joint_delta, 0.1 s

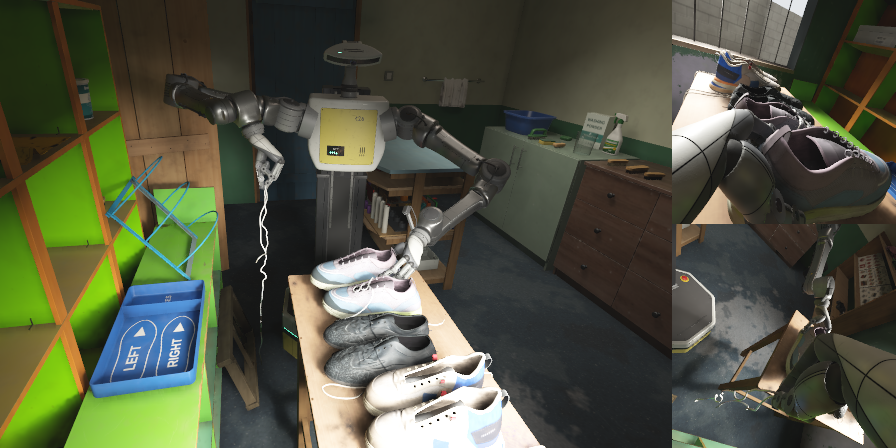R joints 82 88 -75 112 -66 63 124, 511 -278 470, 22 -25 -94, 2 97 -25, 0, tips 18 47 134, 18 57 136, 7 49 68, -11 47 60. L joints 48 56 -80 103 -10 -18 146, 648 80 262, 7 -80 -60, -100 -7 -2, 66, tips 11 -5 134, 26 -87 136, 7 -88 135, -11 -91 131. Torso joints 684. Base. Camera 1611 -124 869, -90 6 -43, 4 100 5

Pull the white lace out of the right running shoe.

R544468522516510538521500t505540475i509456471m500500500r500499500 L524535504542531501504485t505447487i497530493m499518496r500506500 B500500500
